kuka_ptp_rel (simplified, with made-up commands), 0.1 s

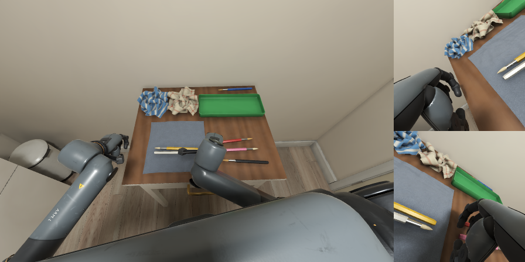R joints -7 26 -49 125 -24 -94 77, 395 -130 845, 0 -1 -100, 89 -47 0, 11, tips 17 27 108, 26 66 109, 6 44 75, -13 41 66. L joints -9 42 -26 129 13 -66 33, 456 210 861, 0 1 -100, -98 18 0, 12, tips 18 -27 107, 26 -66 109, 6 -44 75, -13 -40 66. Torso joints 696. Base. Head -13 56. Camera 119 -16 1438, 54 -12 -83, -22 -98 0

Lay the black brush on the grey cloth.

R: PTP_REL {A1 -2.31, A2 2.28, A3 1.31, A4 1.78, A5 0.31, A6 1.35, A7 0.04}
L: GRIP(11.7)
